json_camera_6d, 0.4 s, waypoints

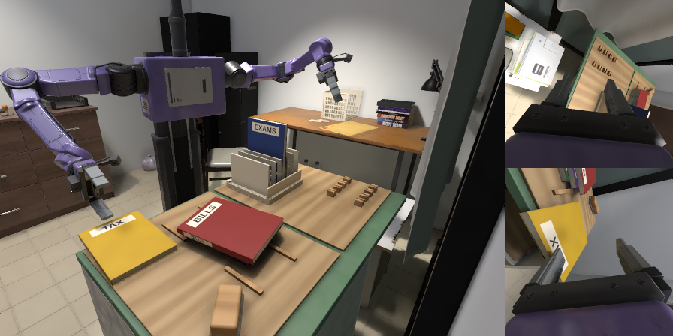R -372 80 668, 70 50 -51, 19 -82 -54, 94. L 327 -279 1030, 25 95 -20, -40 -8 -91, 60. Base. Camera 433, 0 -92 -40
{"right": {"position": [-0.372, 0.080, 0.668], "rotation": [0.689, -0.284, 0.667, 0.187, -0.820, -0.541], "gripper": 0.094}, "left": {"position": [0.327, -0.279, 1.030], "rotation": [0.878, -0.313, -0.361, -0.404, -0.084, -0.911], "gripper": 0.060}, "base": [0.000, 0.000, 0.000]}

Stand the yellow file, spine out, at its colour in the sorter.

{"right": {"position": [-0.392, 0.102, 0.701], "rotation": [0.687, -0.288, 0.667, 0.172, -0.827, -0.535], "gripper": 0.094}, "left": {"position": [0.327, -0.279, 1.030], "rotation": [0.879, -0.313, -0.361, -0.404, -0.084, -0.911], "gripper": 0.060}, "base": [0.000, 0.000, 0.001]}
